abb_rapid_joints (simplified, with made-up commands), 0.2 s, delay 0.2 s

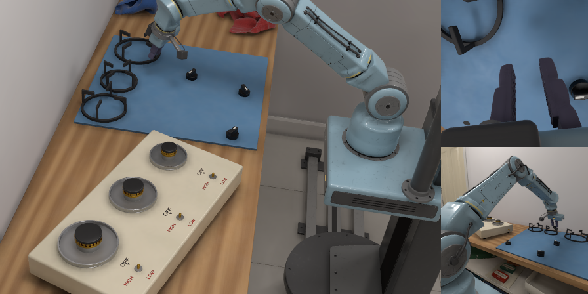R joints -4 49 -26 74 10 50 -15, 730 -128 106, 30 -12 -95, -39 -92 0, 23. Torso joints 509. Base. Camera 425 1636 1252, 3 -77 -64, -99 -12 9
MoveAbsJ [-4.2,49.3,-26.0,73.7,9.9,50.1,-15.2], v10, fine, tool0;
g_MoveTo 23.2;
Set_torso [508.8];
Set_base [0.0,0.0,0.0];

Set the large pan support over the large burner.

MoveAbsJ [5.1,55.8,-25.2,62.8,11.1,50.8,-16.8], v300, fine, tool0;
Set_base [0.0,0.2,0.0];
